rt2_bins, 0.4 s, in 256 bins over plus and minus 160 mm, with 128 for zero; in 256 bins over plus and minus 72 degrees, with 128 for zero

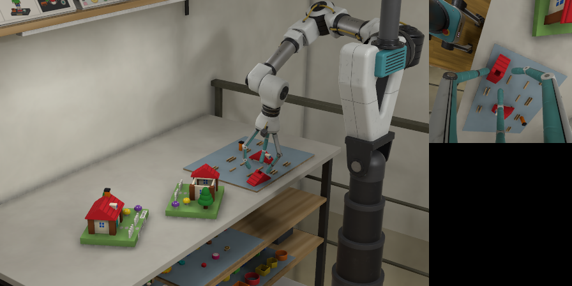R 418 -19 68, 19 -1 -98, 98 -3 19, 59, tips 0 -37 200, 31 18 199, -31 18 199. Base. Camera -882 1676 1001, 62 -69 -37, -75 -66 0

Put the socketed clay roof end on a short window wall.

0 128 128 127 129 128 128 168 128 128 128 128 128 128 128 128 128 128 128 128
